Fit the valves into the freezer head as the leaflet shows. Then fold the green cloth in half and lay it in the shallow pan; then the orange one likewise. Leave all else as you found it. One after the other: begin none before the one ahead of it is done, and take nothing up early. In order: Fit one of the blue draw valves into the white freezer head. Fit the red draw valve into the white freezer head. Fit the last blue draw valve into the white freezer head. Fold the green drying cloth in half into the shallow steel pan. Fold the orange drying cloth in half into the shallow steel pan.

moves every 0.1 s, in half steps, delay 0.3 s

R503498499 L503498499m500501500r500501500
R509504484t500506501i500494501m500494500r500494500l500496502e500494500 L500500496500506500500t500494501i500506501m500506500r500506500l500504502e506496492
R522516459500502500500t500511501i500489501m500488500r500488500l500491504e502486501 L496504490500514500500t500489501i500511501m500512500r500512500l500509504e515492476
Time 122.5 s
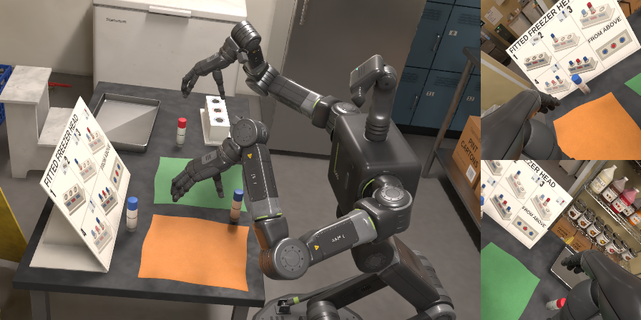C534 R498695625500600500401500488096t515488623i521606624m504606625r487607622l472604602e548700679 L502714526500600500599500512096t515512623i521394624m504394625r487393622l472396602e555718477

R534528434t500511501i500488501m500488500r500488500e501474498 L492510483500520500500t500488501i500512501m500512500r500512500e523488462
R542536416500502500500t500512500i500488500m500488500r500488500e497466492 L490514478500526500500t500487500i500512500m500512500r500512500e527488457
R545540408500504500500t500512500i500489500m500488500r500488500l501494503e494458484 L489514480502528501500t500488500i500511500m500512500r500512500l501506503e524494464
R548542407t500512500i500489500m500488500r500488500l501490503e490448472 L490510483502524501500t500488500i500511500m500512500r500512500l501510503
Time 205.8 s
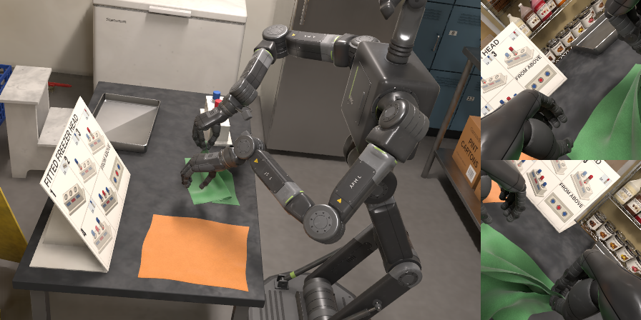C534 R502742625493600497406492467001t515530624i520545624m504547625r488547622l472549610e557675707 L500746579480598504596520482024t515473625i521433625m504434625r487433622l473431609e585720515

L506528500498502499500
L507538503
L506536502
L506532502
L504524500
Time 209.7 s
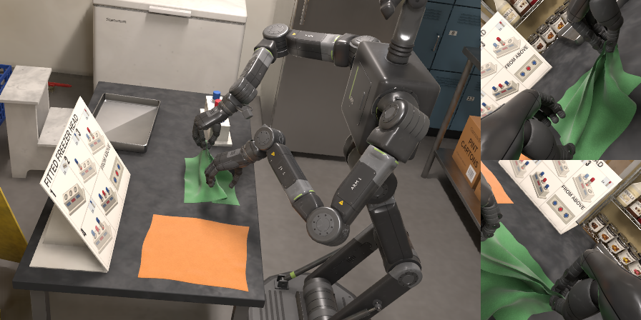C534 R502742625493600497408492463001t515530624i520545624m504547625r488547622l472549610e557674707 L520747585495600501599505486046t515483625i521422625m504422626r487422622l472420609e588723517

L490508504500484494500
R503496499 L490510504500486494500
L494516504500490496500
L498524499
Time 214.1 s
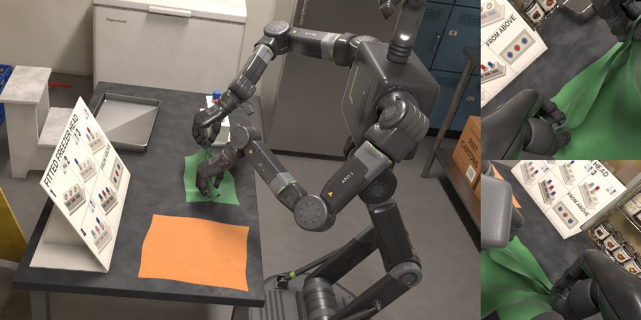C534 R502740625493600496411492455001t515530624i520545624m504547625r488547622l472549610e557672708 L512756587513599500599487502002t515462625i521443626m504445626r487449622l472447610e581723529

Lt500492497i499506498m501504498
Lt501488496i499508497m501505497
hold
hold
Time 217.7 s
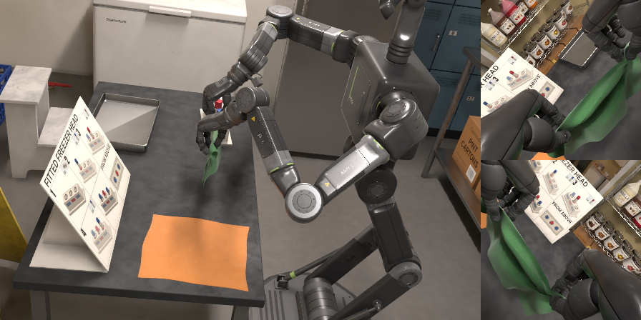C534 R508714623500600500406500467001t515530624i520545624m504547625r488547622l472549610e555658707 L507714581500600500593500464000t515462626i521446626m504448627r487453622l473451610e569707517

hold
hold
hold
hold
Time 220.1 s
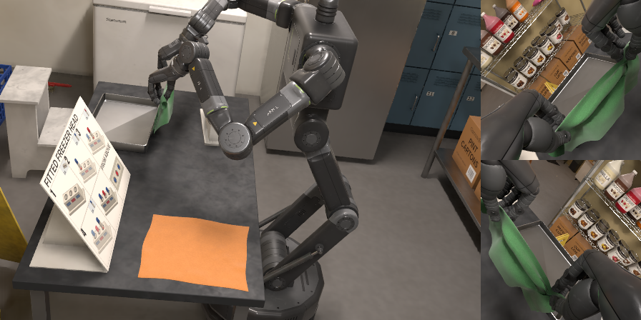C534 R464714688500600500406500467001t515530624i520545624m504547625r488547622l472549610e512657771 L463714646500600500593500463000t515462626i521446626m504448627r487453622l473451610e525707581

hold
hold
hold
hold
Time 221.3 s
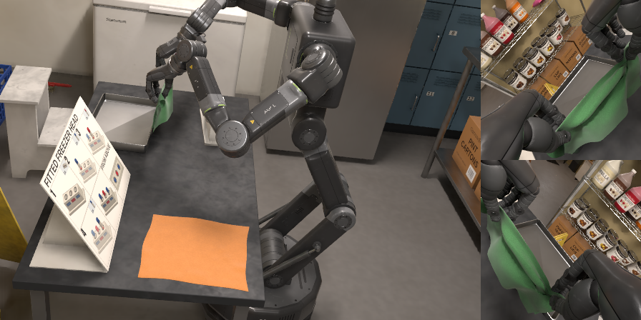C534 R463714690500600500406500467001t515530624i520545624m504547625r488547622l472549610e510658773 L462714647500600500593500463000t515462626i521446626m504448627r487453622l473451610e523707584

hold
hold
hold
hold
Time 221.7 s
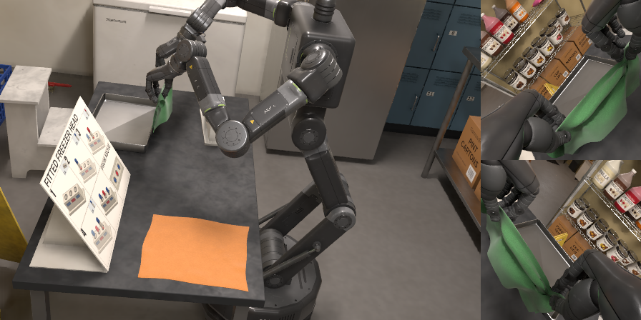C534 R463714690500600500406500467001t515530624i520545624m504547625r488547622l472549610e510658773 L462714647500600500593500463000t515462626i521446626m504448627r487453622l473451610e523707584

hold
hold
R496498500 L496498500
R471500503499500502500 L469500502501500503500
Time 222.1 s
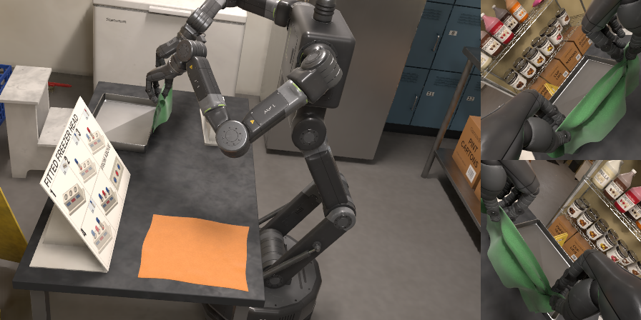C534 R463714690500600500406500467001t515530624i520545624m504547625r488547622l472549610e510658773 L462714647500600500593500463000t515462626i521446626m504448627r487453622l473451610e523707584

R439504505498500504500 L438502504502500505500
R412506508498500506500 L413504505502500505500
R399506507497500507500 L402506506501500507500
R395508508497500507500 L396508506503500508500
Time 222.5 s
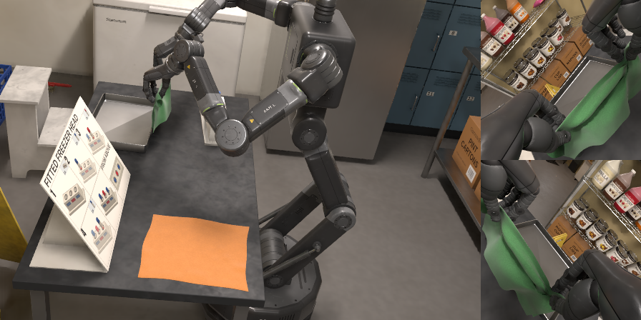C534 R459714690499600500406499467001t515530624i520545624m504547625r488547622l472549610e510658773 L458714648499600501593501463000t515462626i521446626m504448627r487453622l473451610e523706584

R397510506496500509500 L398510505502500510500
R404512507498502510500 L403514503502500510500
R411518506498502510500 L410518501502500510500
R416524504496500509500 L415522501504498510500
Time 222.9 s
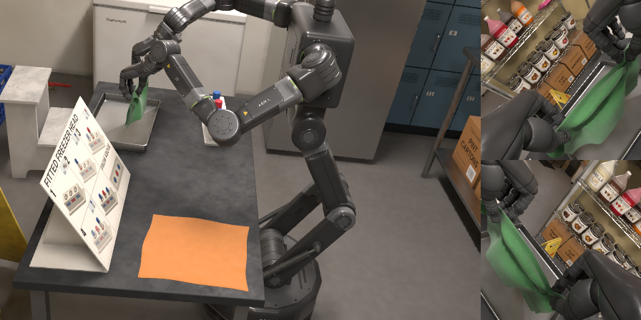C534 R439716692495600498406495467001t515530624i520545624m504547625r488547622l472549610e507660768 L438716649496600502593505463000t515462626i521446626m504448627r487453622l473451610e517702591

R420528503496500509500 L419526501504498510500
R428536502498500510500 L428536500502500510500
R442542499499500508500 L442544499502500510500
R476550501 L475552498
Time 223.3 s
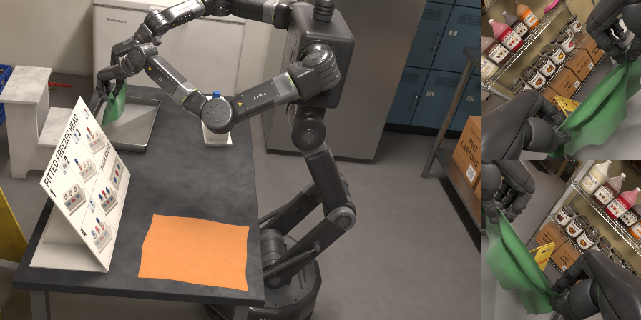C534 R420720693490599496406489468001t515530624i520545624m504547625r488547622l472549610e503663760 L419720650490599504593511464000t515462626i521446626m504448627r487453622l473451610e511698599

R507552499 L507552499501500503500
R533552499500500500500 L533552499498500499500
R542548498501500498500 L542548498
R546546500 L546546498499500497500
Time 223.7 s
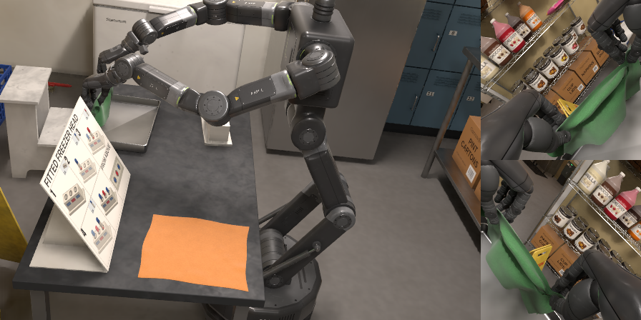C534 R411730693486599495406486468001t515530624i520545624m504547625r488547622l472549610e501669752 L410730650486599506592515464000t515462626i521446626m504448627r487453622l473451610e509695606

R546544498502502496500 L546544498500500496500
R549540497502500494500 L548540499498500495500
R551536498502500494500 L551536498498500495500
R552532500502500494500 L552532500
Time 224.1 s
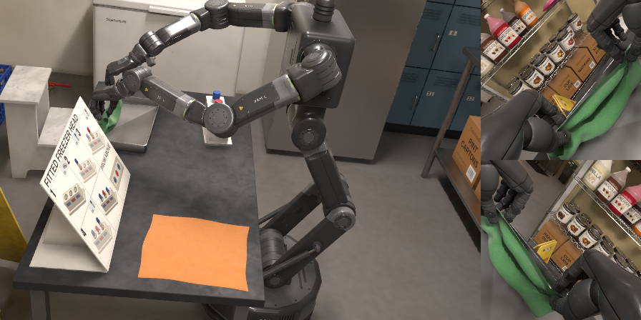C534 R418740693487599496406487468001t515530624i520545624m504547625r488547622l472549610e503674755 L418739650488599505592513464000t515462626i521446626m504448627r487453622l473451610e514703603

R550528500 L548528499500500496500e525522478
R546526500500500496500 L544526499
R540528497 L538526499499500497500
R527526498 L529528499
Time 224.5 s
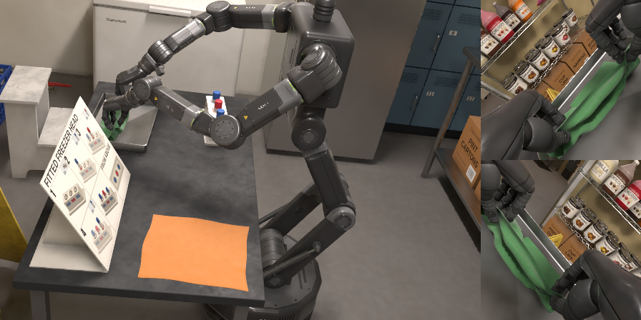C534 R428747693491600497406490468001t515530624i520545624m504547625r488547622l472549610e505677759 L427747650490599504593510464000t515462626i521446626m504448627r487453622l473451610e520710599

R518526499 L518524499
R507514499 L509516499501500498500
R504506500
hold
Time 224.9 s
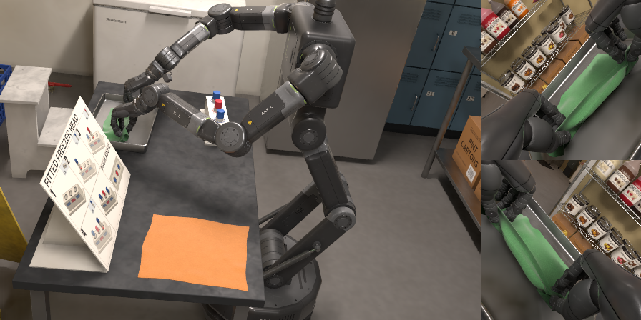C534 R435753692492600497406492468001t515530624i520545624m504547625r488547622l472549610e507681762 L434753650492600503593509464000t515462626i521446626m504448627r487453622l473451610e525714595

R502500501 L501498498
hold
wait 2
R503498499t501506499i501500500m500501500r500502500l500502500 L503496499t500490497i499506498m500503498r500498500l499498500
R504496500t500501500i501512503m499509501r499508500l498510501 Lt500499499i500497500m500495499r500492500l498491501
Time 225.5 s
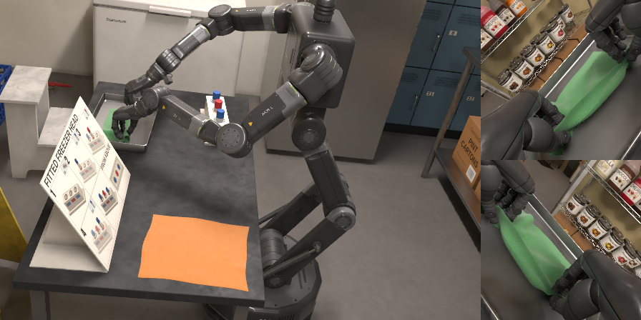C534 R435754692492600497406492468001t515530624i520545624m504547625r488547622l472549610e507682762 L434754650493600503593508464000t515462626i521446626m504448627r487453622l473451610e526715596

R506494500t500496500i501520502m499517500r499518501l499517501 L507494499t500510499i500489500m500490498r499483501l498483501
R509494499t500494500i500521502m500519500r500519500l500517500 L512494498t500514499i500485499m500485499r500482500l500483500
R514492497t500494500i500515500m500514500 L515492500t500514499m500487500r501488500
R519492497i500508499r501507499l501506499 L518492499t500507499r501492499l501494499
R520488500r500503500l501505499 L520490500t500502500l501496499
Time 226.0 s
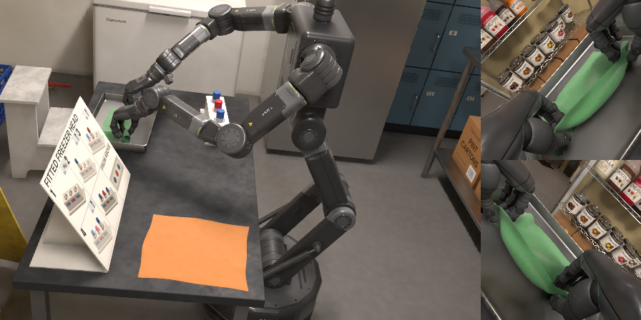C534 R436754693493600497406492468014t515529624i521557627m504559625r487560622l471561611e508682762 L435754650493600503593508464010t515466625i521440626m504441625r486441622l471439611e526715595

R520486500 L520486500
R517476501i500501500 L517476501
R515466500 L515466500l500499500
R512452498 L511452500
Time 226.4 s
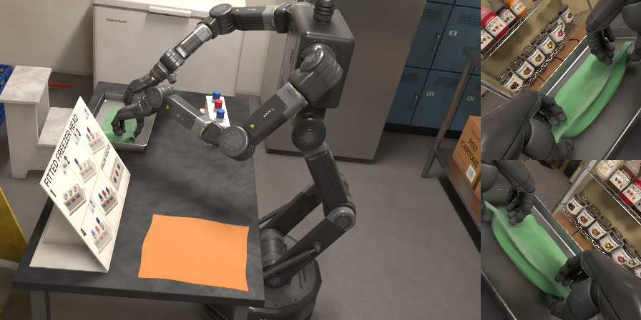C534 R439752692492600497406492468029t515525624i521568625m504569626r488570622l472571609e508681764 L438752650492600503593508464030t515476624i521431626m504430625r487430621l472430609e527716593

R507444499 L509446499
R505444498 L504446500
R503452499 L503452499
R503470499 L503468499
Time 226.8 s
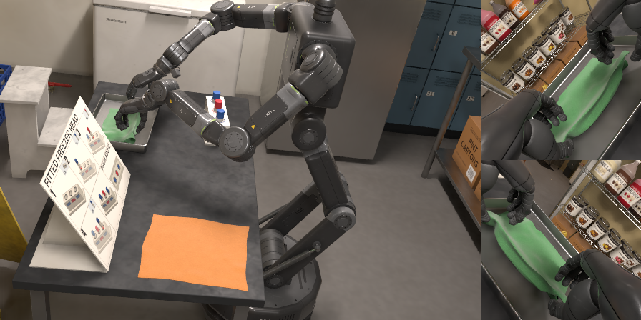C534 R441745692492600497406492468030t515524624i521569626m504569626r487570622l472572609e509679766 L440745650492600503593508464030t515476624i521431626m504430625r487430621l472428609e528716592

hold
hold
hold
R494512498502502494500t500504500i500494500m500494500r500495500l500495500 L494512498497498497500t500495500i500505500m500505500r500504500l500505500
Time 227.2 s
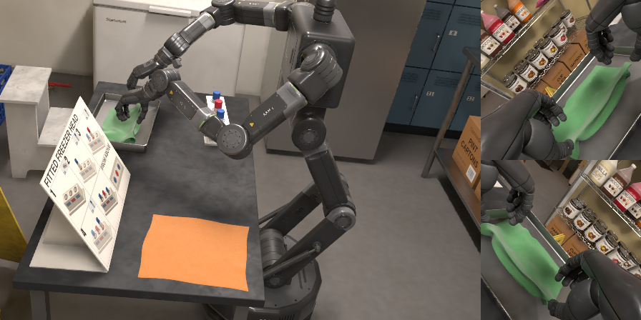C534 R442738692492600497406492468030t515524624i521569626m504569626r487570622l472572609e509674768 L441738649492600503593508464030t515476624i521431626m504430625r487430621l472428609e526713591

R489526495504504491500 L490526493495496491500
R485534494505504489500t500504500i500494500m500494500r500494500l500495500 L486534492494496489500t500495500i500506500m500506500r500504500l500505500
R485534494505504489500t500504501i500496500m500496500r500495500l500495500 L486532492497496488500t500496500i500505500m500505500r500504500l500505500
R484532496505504489500t500503500 L488532493496494490500t499500500i500501500m500501500r500505500
R488532497504504491500t500504500 L492532492496494490500t500492498i500505499m500502499
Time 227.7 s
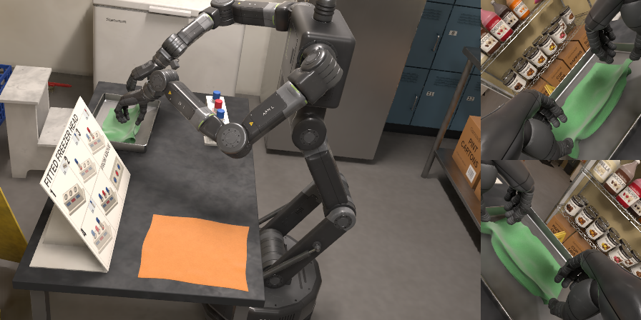C534 R441739692495600498405494469025t515526624i521566626m504566626r487567622l472570609e508674766 L440739649494600502593506464026t515473624i521433626m504433626r487432621l472431609e525713592

R497528497502504494500t500504499i500497499m500498499 L500530496t500498500i500501500m500501500r500501500
R505526498t500502500i500500499m500500499 L505526498t500495499i500503499m500502499r500503500l500502500
R512524498 L513524499500500500500t501491497i499506498m500504499r500506500l500505500
R515522500500500500500i500501500m500501500 L516522498t500501500i500499500m500501500r500500501l500499500
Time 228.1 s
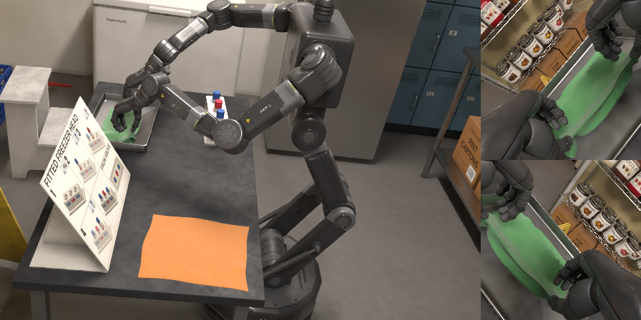C534 R437747691503600501404504471015t515531624i521561626m504561626r487562622l472564609e505677759 L437747647503600498595496468016t515469624i521438625m504437625r487438621l472437609e522712596

R520514498 L520514500t500504501r500498500
R524504499i500500501 L522504499
R524496499 L524496499
R522486500 L520486498t500502501
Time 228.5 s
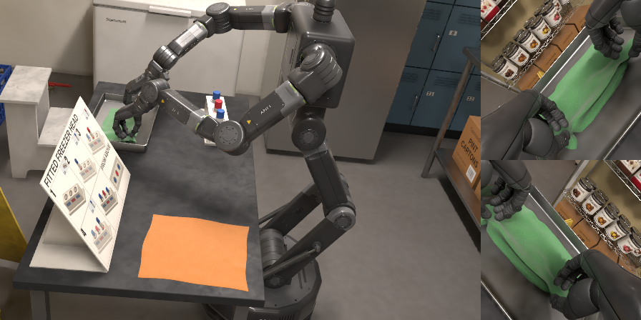C534 R439752691505600502404505473013t515533624i521561625m504561625r487561622l472563609e505679758 L439752647505600498595495469004t516461622i521443624m504441624r487442621l472440609e524713596

R513462499 L513462499m500499500
R507438499 L507440499
R504428500 L504426500
R504434500 L504434500t500499500
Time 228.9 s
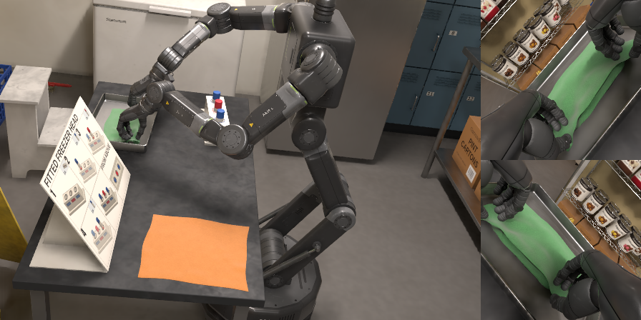C534 R443753691505600502404505473013t515533624i521561626m504561625r487561622l472563609e506679760 L443753647505600498595495469013t515467624i521439625m504440625r487439621l472436609e526715594

R503456499 L503456499
R502480501
hold
hold
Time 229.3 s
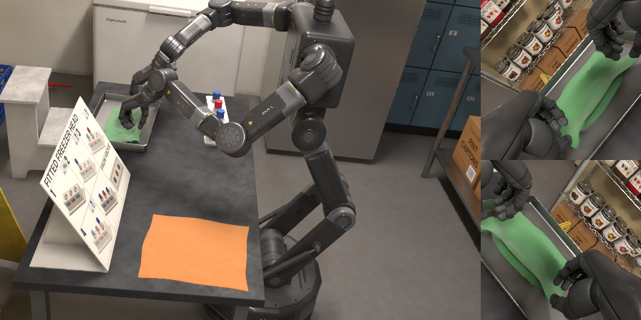C534 R444741691505600502404505473013t515533624i521561626m504561625r487561622l472563609e506673763 L444741647504600498595495469014t515468625i521439625m504439625r487439621l472436609e524712592

hold
B500502503
R503498499 B499509514
L503498499 B498520529
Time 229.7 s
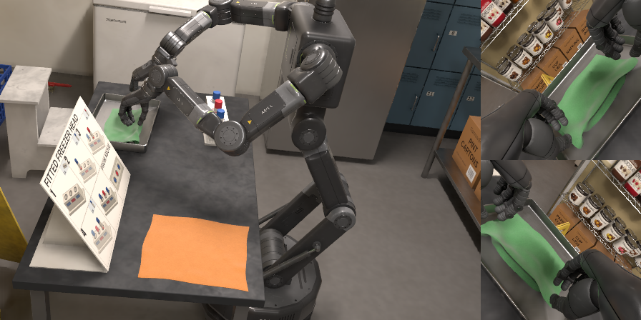C534 R444739691505600502404505473013t515533624i521561626m504561625r487561622l472563609e506672764 L444739647505600498595495469013t515467625i521439625m504439625r487439621l472436609e523711592

B497531544
B496539556
B495547567
B494551573
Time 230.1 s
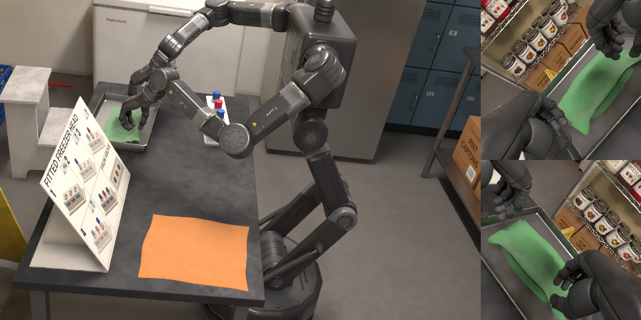C534 R444739680505600501406505468013t515533624i521561626m504561625r487561622l472563609e503672757 L446738636505600498596495474013t515467625i521439625m504439625r487439621l472436609e527711587

B494552575
B493553577
B494550573
B494545566
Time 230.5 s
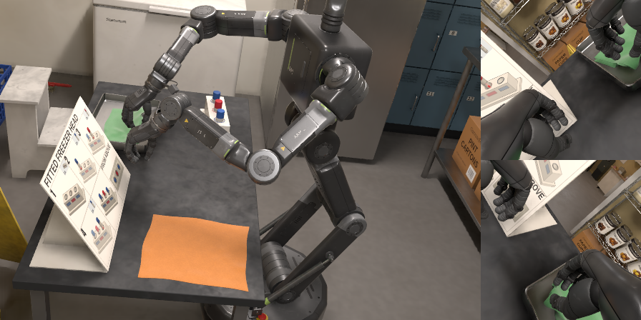C534 R448739632504600503414505450013t515533624i521561626m504561625r487561622l472563609e492672723 L459739589505600500600495493013t515467625i521439625m504439625r487439621l472436609e546711560

B496538555
B497529541
B499519527
B499508512
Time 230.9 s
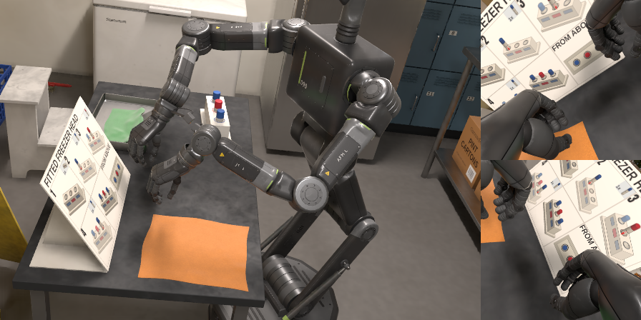C534 R463739586504600504425505434013t515533624i521561626m504561625r487561622l472563609e487672683 L482739547505600501599495513013t515467625i521439625m504439625r487439621l472436609e574711535

hold
hold
hold
hold
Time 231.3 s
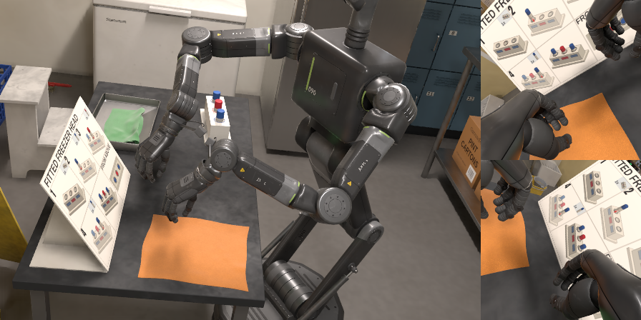C534 R470739572503600504430505429013t515533624i521561626m504561625r487561622l472563609e488672666 L491739534505600501598495519013t515467625i521439625m504439625r487439621l472436609e587711526

hold
hold
hold
hold
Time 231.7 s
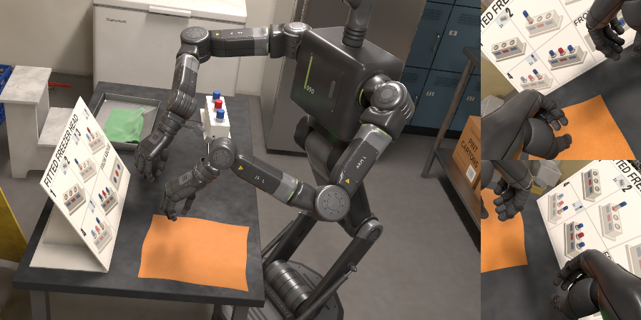C534 R469739573503600504430505429013t515533624i521561626m504561625r487561622l472563609e488672667 L490739535505600501598495519013t515467625i521439625m504439625r487439621l472436609e587711526

R524498490498508504500t500497500i500503500m500502501r500503500l500503500 L509496484499508502500t500503500i500497500m500497500r500497500l500497500
R548496475498518506500t500494500i500506500m500505501r500506500l500506500 L519496465500516504500t500509500i500492500m500492500r500491500l500492500
R574496459497528507500i500505500m500505500r500505500 L529496443501522507500t500510500i500491500m500491500r500490500l500491500
R583494453494532508500 L534496434502526510500r500493500
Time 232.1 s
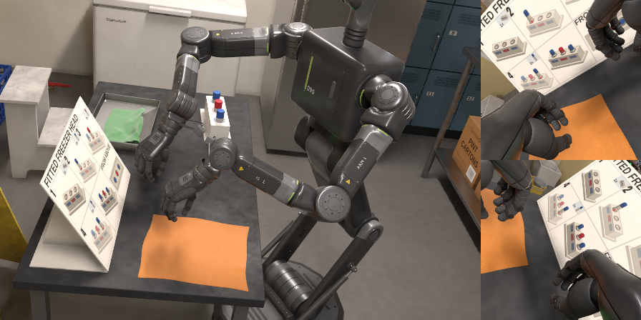C534 R469739573503600504429505429013t515533624i521561626m504561625r487561622l472563609e488672666 L491739534505600501598495519013t515467625i521439625m504439625r487439621l472436609e587711526

R588496450494534508500 L535496428502528512500
R588496452496534509500 L534496430500530511500
R588496452496534509500 L533496432501530509500
R586496452495534511500 L534496430501528509500
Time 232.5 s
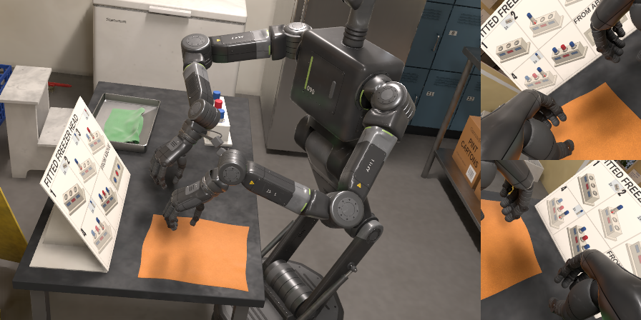C534 R483738565499600500417499444024t515527624i521566626m504566625r487567622l472569609e489675658 L496738523500600501600500503032t515477625i521430625m504430625r487429621l472427609e594710520

R585500453494534508500 L533500432501528509500
R584504455494532508500 L533506433501526509500
R565518465497522507500 L524518447500518506500
R547528476498512504500 L517526466
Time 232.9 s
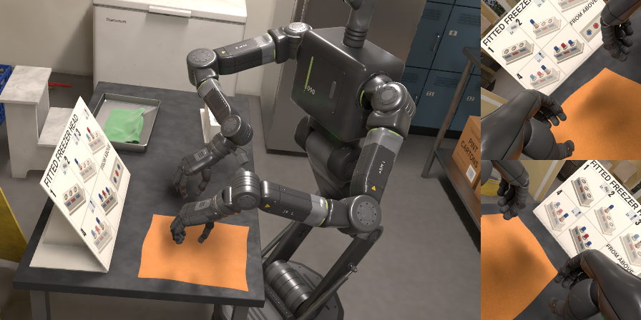C534 R500738555492600498407492465024t515527624i521566626m504566625r487567622l472569609e495679640 L502738509494600502598507483033t515477625i521430625m504429625r487428621l472427609e602708513

R521522492 L507520488500502500500
R509508499
L500498504
R501498503
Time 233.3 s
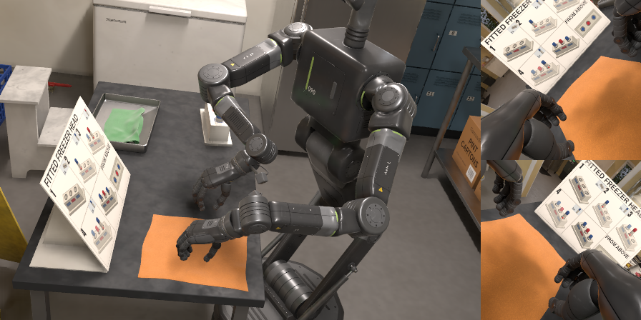C534 R512742547488599498403488479024t515527624i521566626m504566625r487567622l472569609e505684625 L506742499490599503596510473033t515477625i521430625m504429625r487428621l472427609e606706511

hold
hold
hold
R498498504
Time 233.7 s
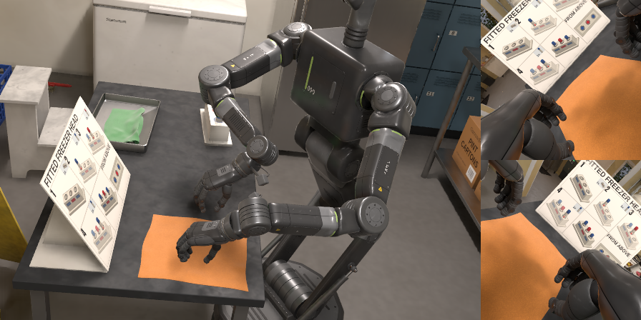C534 R512743548488599497403488479024t515527624i521566626m504566625r487567622l472569609e506685624 L506743499490599503596510473033t515477625i521430625m504429625r487428621l472427609e606707511

hold
hold
hold
R501524503 L498522504
R501548503 L498546504
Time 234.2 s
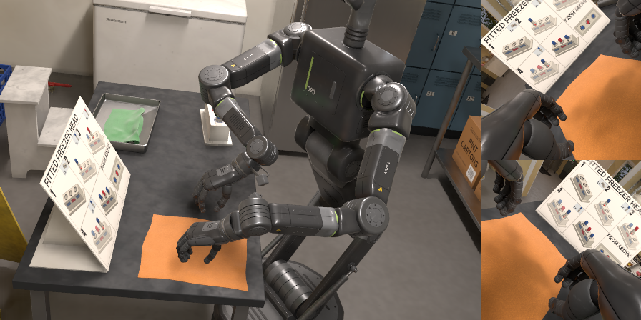C534 R512743548488599497403488478024t515527624i521566626m504566625r487567622l472569609e506685624 L506743499490599503596510473033t515477625i521430625m504429625r487428621l472427609e606707511

R501558503e520546504 L500558504500502500500
R501548503e519544506 L501548503
R503538503 L501538503
R501526503 L501526503
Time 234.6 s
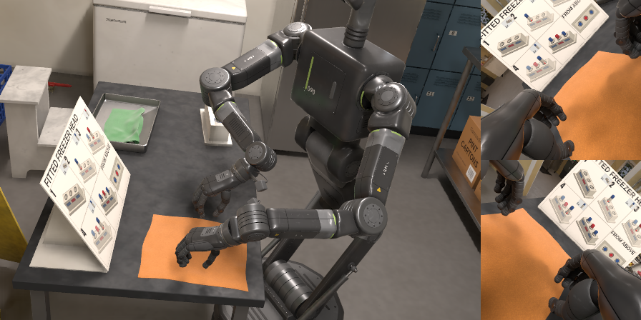C534 R512749548488599498403488478024t515527624i521566626m504566625r487567622l472569609e507687624 L506749499490600503596510473033t515477625i521430625m504429625r487428621l472427609e606708513

R501514503 L501514503
hold
hold
Rt500499500
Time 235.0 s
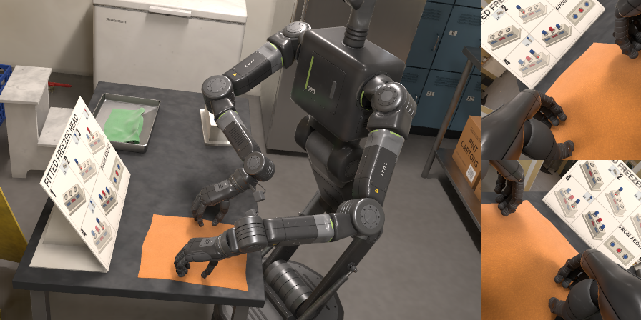C534 R512756547488599497403488478024t515527624i521566626m504566625r487567622l472569609e510693625 L506756499490599503595510472033t515477625i521430625m504429625r487428621l472427609e605710515

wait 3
R492502503 L497502503
R483502504 L490502502
R472500504 L485502505
R467500506t499502500 L481502503
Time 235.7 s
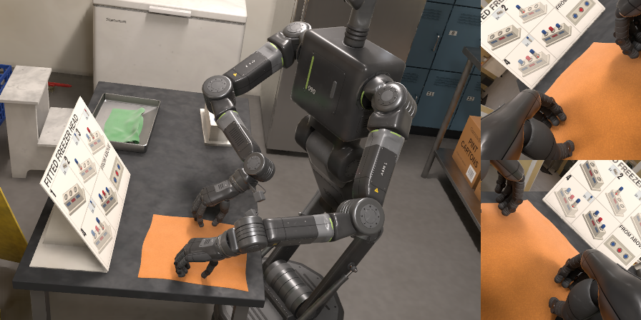C534 R512756547488599497403488478024t515528624i521566626m504566625r487567622l472569609e510693625 L506756499490599503595510472033t515477624i521430625m504429625r487428621l472427609e605710515

R464500504t499504500 L480502502t498496499
R465500505t499505500 L480500502t498494499
R465500505 L481500505t498493499
R467500506t499506499 L481500505t499493499
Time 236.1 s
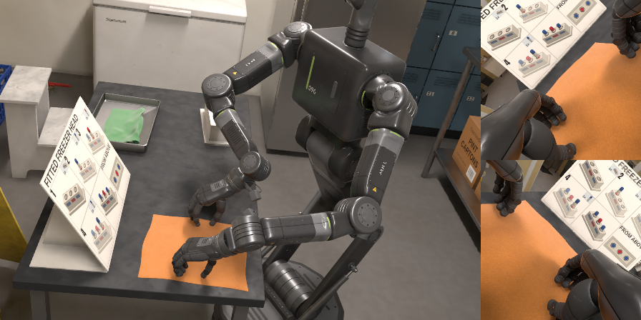C534 R509756547489599497403488478027t516524625i521566626m504566625r487567622l472569609e508693626 L505756499490600503595510472037t516482625i521430625m504429625r487428621l472427609e602710515

R474500504 L486498503
R485498505t499505499 L492498503t500495499
R494498504t499504499
hold
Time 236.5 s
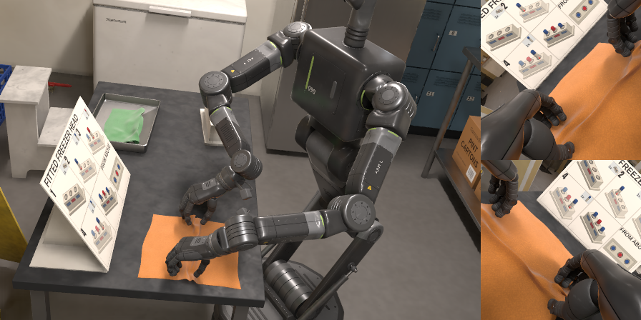C534 R502756548489599497403488478026t515526625i521566626m504566625r487567622l472569609e506691628 L500756499491600503595510472034t515478624i521430625m504429625r487428621l472427609e599709516

Rt499501500 Lt500499500
Rt500498500
Rt501497500 L501498503498500499500t500500501
R499500502502500496500 L499502502498500495500t500502501
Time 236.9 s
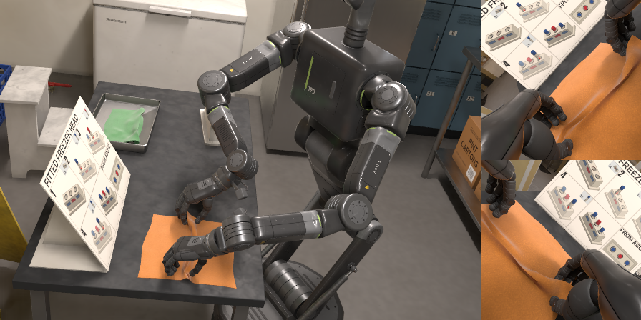C534 R500756548488599497403488478021t514531624i521566626m504566625r487567622l472569609e506691628 L499756499490599503595510472030t515474623i521430625m504429625r487428621l472427609e598709517

R499504502502500490500 L498504504498500490500
R499506502503500488500 L498506504497500488500t500504500
R499506502503500488500t500500501i500496500m500498500r500497500l500497500 L499506502496500490500t500499500i500502500m500502500r500502500l500503500
R501506503t500502501i500494500m500495500r500494500l500495500 L504504502t501497500i500504500m500505500r500505500l500505500
R505504504i500494500 L507504499i500504500l501505500
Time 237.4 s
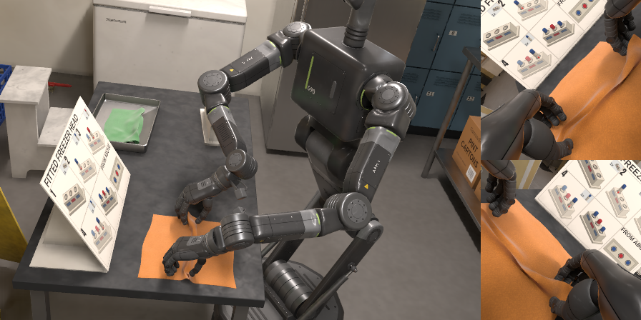C534 R500756548490599498403490478023t515528624i521566626m504566625r487567622l472569609e506691628 L499756499492600502596508472030t515474624i521430625m504429625r487428621l472427609e596708517

R507504505499500502500t501503500i500493499m500495500r500494500l501495500 L509502499t501497500i500504500m500505500r500505500l501505500
R507502505t501503500i500493499m500495500r500494500l501495500 L509502499t500498500i500504500m500505500r500505500l500505500
R507502505498500504500i500494500m500495500r500494500l500495500 L509504499501500503500t500498501i500504500m500505500r500505500l500505500
R507504503t501502501i500496500m500495500r500494500l500496500 L509504499t500498501i500505500m500505500r500505500l500505500
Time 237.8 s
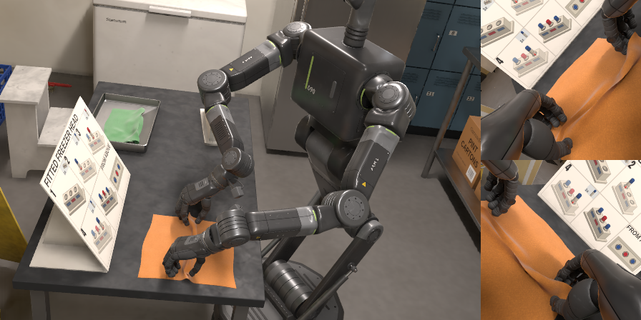C534 R501757548496600499402496478015t514531624i521561626m504562625r487562622l472565609e506691628 L499757499498600500596502472024t515472624i521433625m504433625r487432621l472431609e595707516

R509504504498500504500t500503501i500495500m500495500r500494500l500495500 L512504498t500498501i500506500m500505500r500505500l500505500
R509504504t500503501i500494500m500495500r500494500l500495500 L511504500t500497500i500505500m500505500r500505500l500505500
R508504506500500504500t501504500i500494499m500494500r500494499l500495500 L509504499501500503500t500497500i500506500m500505500r500505500l500505500
R508504506t501505500i499493498m500493499l500495500 L511504500t500497501i500507500m500505500r500505500l500505500
